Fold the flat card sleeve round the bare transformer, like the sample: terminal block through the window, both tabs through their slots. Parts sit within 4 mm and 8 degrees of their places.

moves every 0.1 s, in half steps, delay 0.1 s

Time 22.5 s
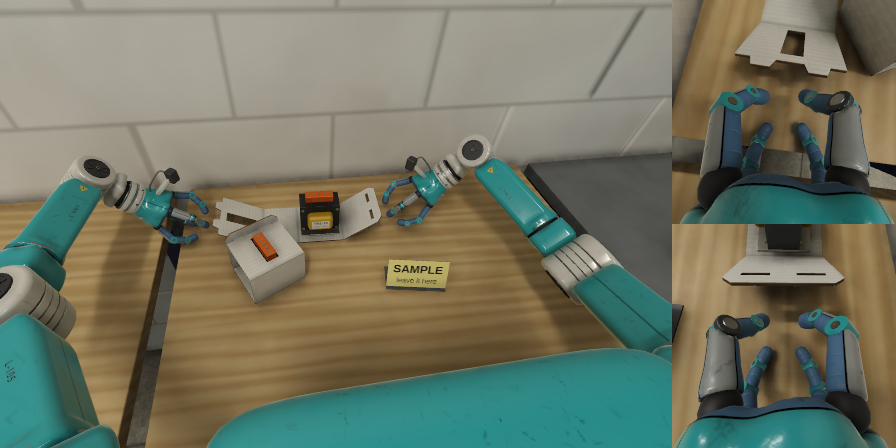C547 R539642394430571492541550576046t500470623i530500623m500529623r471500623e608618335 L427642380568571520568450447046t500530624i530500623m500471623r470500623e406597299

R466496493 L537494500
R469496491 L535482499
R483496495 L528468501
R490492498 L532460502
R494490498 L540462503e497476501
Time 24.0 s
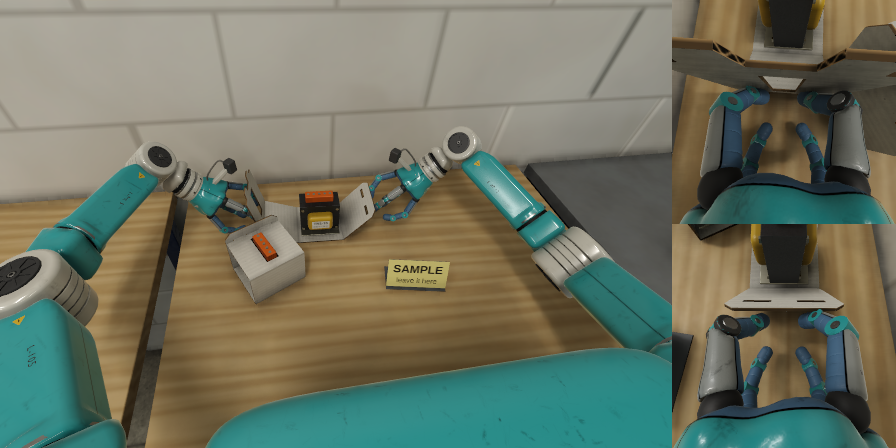C547 R529637393430571492542550576046t500470623i530500623m500529623r471500623e603615337 L455637384569571513562450440044t500528622i530500623m500471623r470500623e411596304

R491486496 L563422509500510500500t500502501
R491486496 L568422509500508500500t500502501
R488486497 L579430509t500503501
R486486496 L589444509
R486486496 L598462510
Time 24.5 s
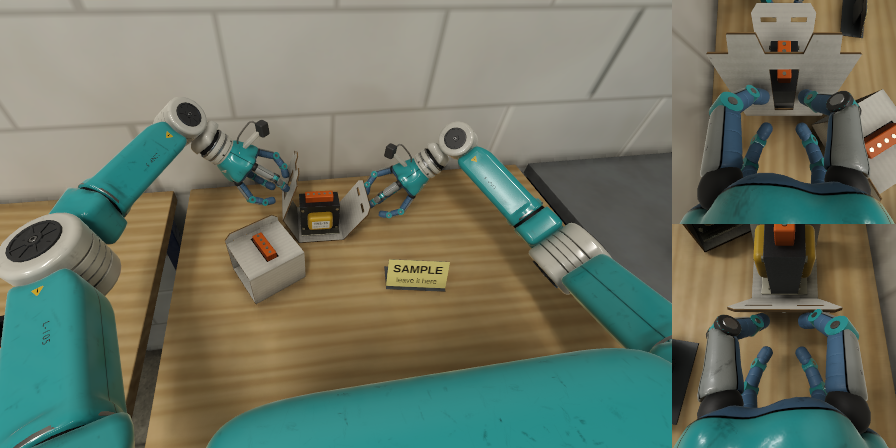C547 R526634392430571492541550576046t500470623i530500623m500529623r471500623e601614338 L475618386570571509558450436046t500530624i530500623m500471623r470500623e420587311

R486486496 L594478509
R486486496 L575500507
R484486498 L554518505
R482486497 L534526501t500499499
R482488497 L520530500
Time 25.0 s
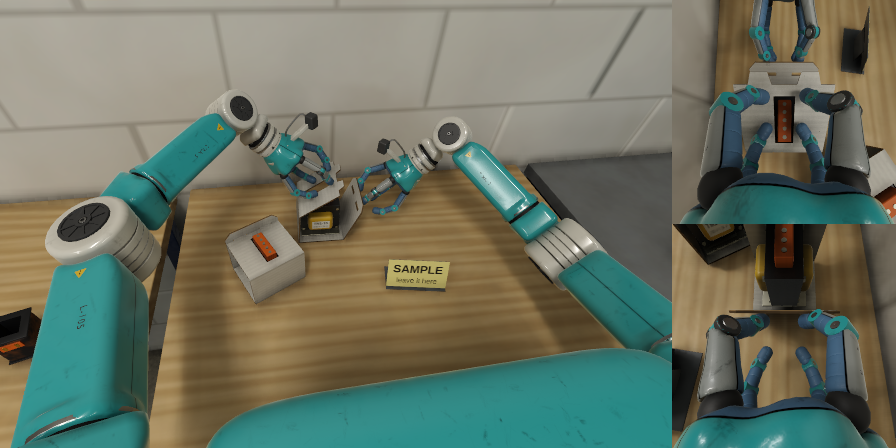C547 R522631392430571492541550576046t500470623i529500623m500529623r471500623e599612338 L495617389570571509558450436047t500531624i530500623m500471623r470500623e431585316

R483490495 L509530499m500499500
R483490495 L503524499
R480490496e481500499 L496514498
R478492495i501500500 L493504497
R478494495 Lm500498501
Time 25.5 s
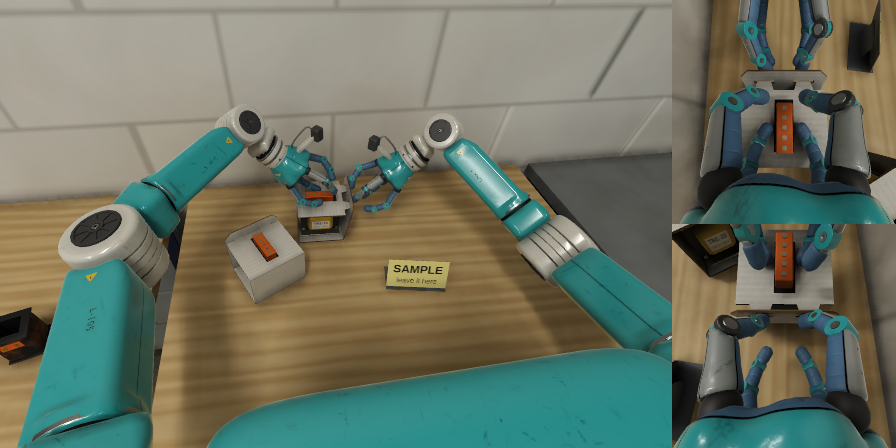C547 R517629391430571492541550576045t500471623i529500623m500529623r471500623e595611339 L496623389570571509558450436045t500530623i530500623m500472623r471500623e432589317

R480494496 Lr498500501
R484494498 Lm500497501
R488496497t500499500
R490496498 Lr497500501
Lm500496501
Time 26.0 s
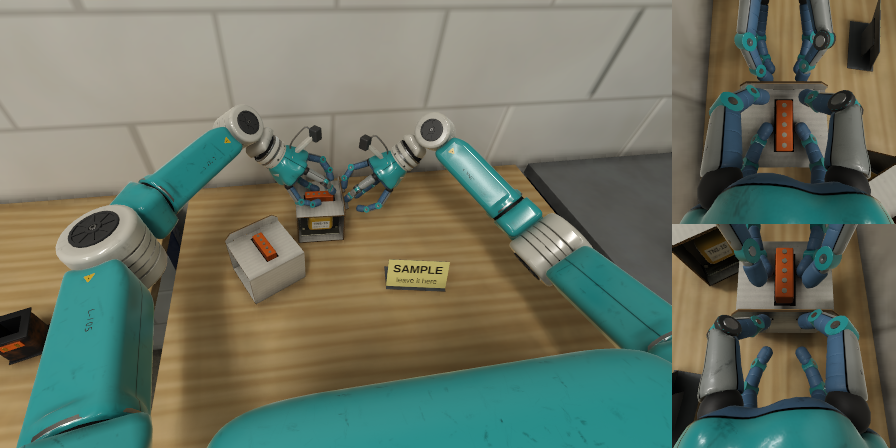C547 R513628391430571492542550576044t500472623i529500623m500529623r471500623e591610339 L495623389570571509558450436045t500530623i530500623m500472623r472500623e432589317

Rt500497501i502500501
hold
R497496497t500492501i507500501m500504500r495500500 L501498498t500504500i505500500m500491501r492500501
R513496499t500482501i517500501m500513500r487500500 L501476498t500513501i513500500m500480501r481500501
R532494500t500470499i529500499m500520500r479500500 L494450498t500520500i521500500m500468499r469500499
R546478498t500471498i523500499m500518500r482500500 L473434491t500517500m500477499r478500499
R552460494t500489499i511500499 L448438480m500491499r491500499
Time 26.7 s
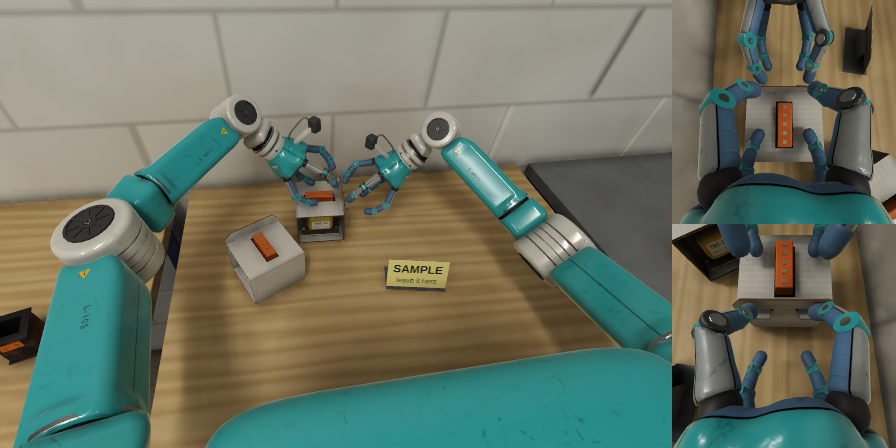C547 R517628391430571491541550576079t500450623i547500624m500543624r457500624e594610339 L495616389570571509558450436082t500545624i544500624m500450624r451500624e432586317

R548440488t500502501i501500500 L415452471m500501500r501500500e435472469
R544426482 L390468463m500504500
R539424479 L382476460
R536430482t500502500m500501500 L388478462i501500500
R528446485 L413482470
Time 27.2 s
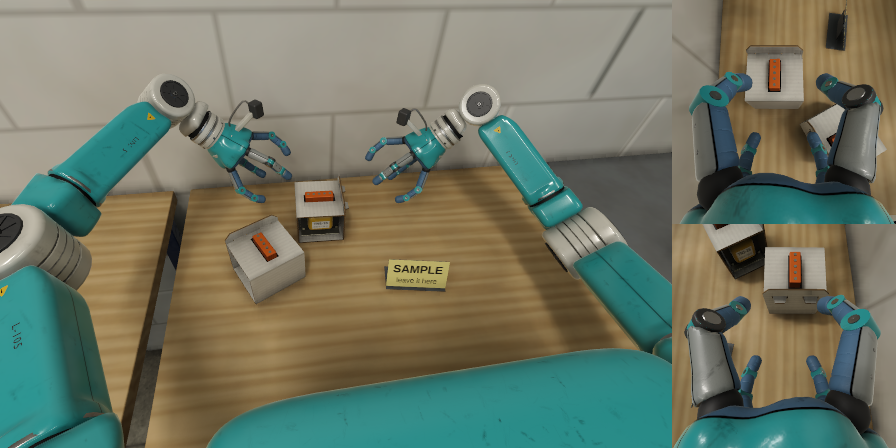C547 R530611387430571492542550576090t500448623i552500623m500551623r449500624e605607340 L468606380570571509558450436090t500551623i551500623m500448623r448500623e415580307

R519464491 L439486479
R509480495 L468492489
hold
hold
hold
hold
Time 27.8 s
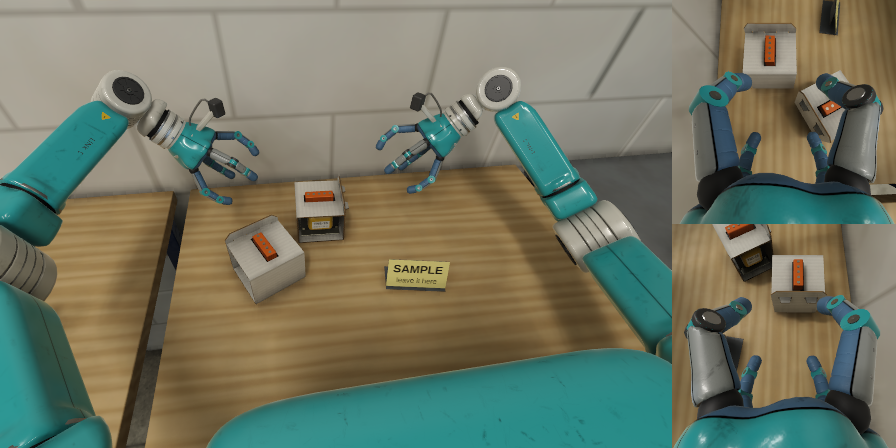C547 R533604386430571492541550576089t500448623i552500623m500551623r449500624e608603341 L457605377570571509558450436090t500551623i551500623m500448623r448500623e408580302

hold
hold
R502498496
hold
R501498498
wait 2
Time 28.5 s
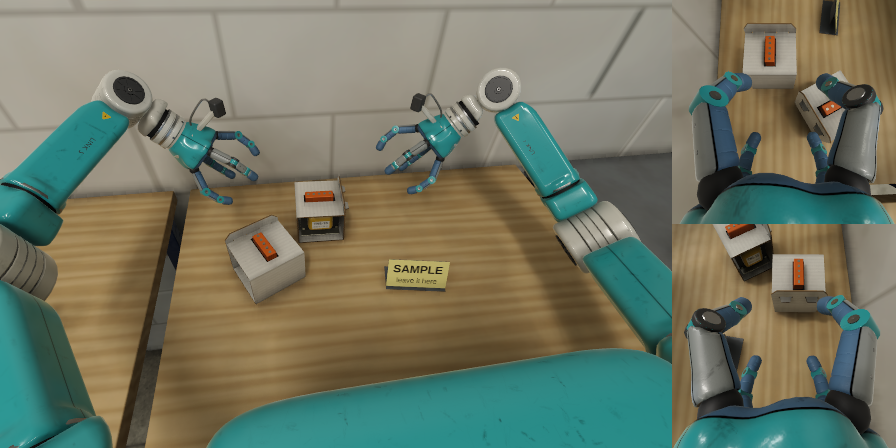C547 R533605386430571492541550576089t500448623i552500623m500551623r449500624e608603341 L457604377570571509558450436090t500551623i551500623m500448623r448500623e408580302

hold
hold
hold
hold
hold
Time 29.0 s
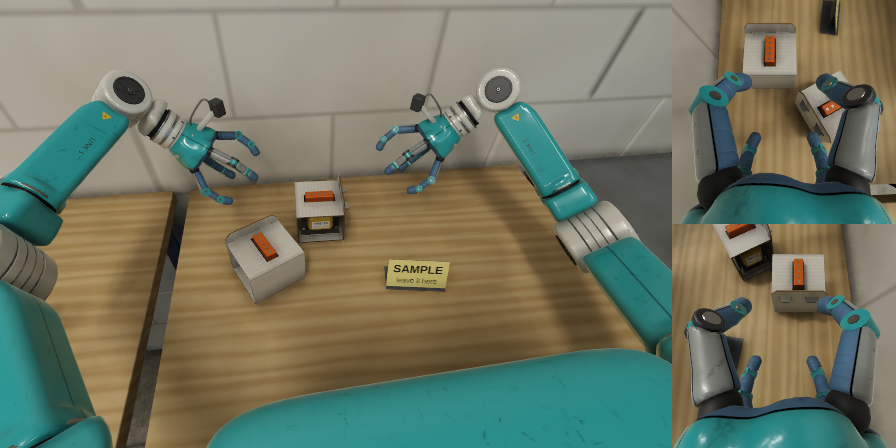C547 R533605386430571492541550576089t500448623i552500623m500551623r449500624e608603341 L457605377570571509558450436090t500551623i551500623m500448623r448500623e408580302

done
